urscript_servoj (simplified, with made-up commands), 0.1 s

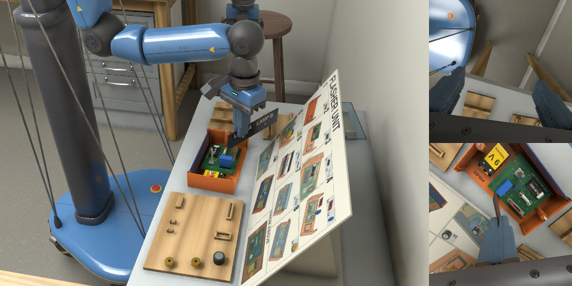R joints 6 5 97 0 -102 -58, 465 -256 118, 0 1 -100, -79 61 0, 1. L joints -12 -2 108 0 -106 -71, 413 147 137, 0 0 -100, 99 13 0, 94. Torso joints 807. Base. Camera 542 -1037 695, -14 77 -62, 98 18 0
right: servoj([0.1065, 0.0874, 1.6877, 0.0049, -1.7774, -1.0149])
right: rq_move(253)
left: servoj([-0.2047, -0.0327, 1.8856, -0.0013, -1.8577, -1.2363])
left: rq_move(0)
set_torso([0.807])
set_base([0.000, 0.000, 0.0000])

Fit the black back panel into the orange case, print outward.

right: servoj([0.1872, 0.1005, 1.6675, 0.0034, -1.7717, -1.4275])
right: rq_move(255)
set_base([0.000, 0.000, 0.0003])
